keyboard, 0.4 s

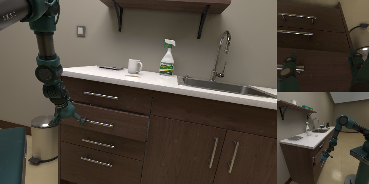R -327 404 826, 10 85 52, -99 5 11, 126, tips 0 -74 145, 35 103 129, 12 72 147, -12 71 146, -35 103 129. Camera 1043, 3 22 97, 99 -12 0

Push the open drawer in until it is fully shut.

> d6 w28
